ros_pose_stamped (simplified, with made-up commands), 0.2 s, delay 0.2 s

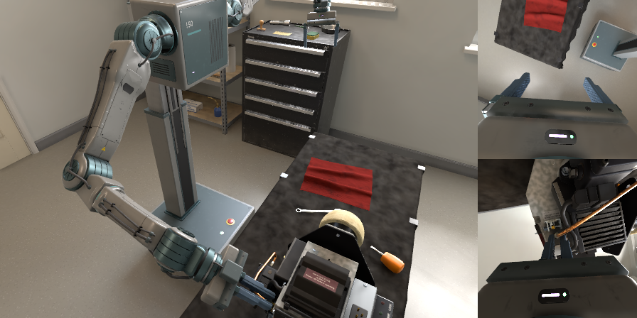R 673 -574 197, 89 20 -41, -16 98 13, 10. L 428 403 424, 19 -23 -96, -95 -29 -12, 110. Camera 775 -855 776, -41 69 -60, 86 51 0
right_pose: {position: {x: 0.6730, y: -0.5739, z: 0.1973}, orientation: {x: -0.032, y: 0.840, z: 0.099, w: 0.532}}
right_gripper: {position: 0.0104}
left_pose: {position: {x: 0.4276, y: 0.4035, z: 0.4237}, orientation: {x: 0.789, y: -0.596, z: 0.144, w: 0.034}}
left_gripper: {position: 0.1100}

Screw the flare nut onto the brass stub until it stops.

right_pose: {position: {x: 0.6722, y: -0.5770, z: 0.1911}, orientation: {x: 0.261, y: 0.704, z: 0.375, w: 0.543}}
right_gripper: {position: 0.0001}
left_pose: {position: {x: 0.4287, y: 0.4041, z: 0.4232}, orientation: {x: 0.789, y: -0.596, z: 0.145, w: 0.034}}
